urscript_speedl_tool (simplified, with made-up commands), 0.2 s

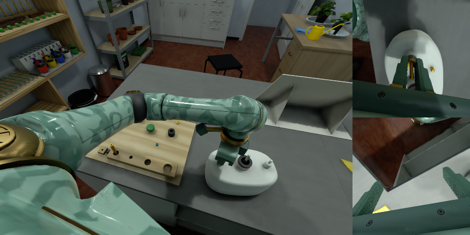R 369 409 -57, 0 100 0, -82 0 57, 110. L 149 450 233, 0 100 1, 44 -1 90, 14. Base. Head 35 47. Camera 598, 0 74 68, 100 0 0

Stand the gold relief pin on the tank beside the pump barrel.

right: speedl(in_tool([0.000, 0.000, 0.000, 0.00, 0.00, 0.00]), a=5)
right: rq_move(0)
left: speedl(in_tool([0.004, -0.001, 0.019, 0.00, 0.00, 0.00]), a=5)
left: rq_move(255)
set_base([0.000, 0.000, 0.00])
set_head([0.00, 0.00])
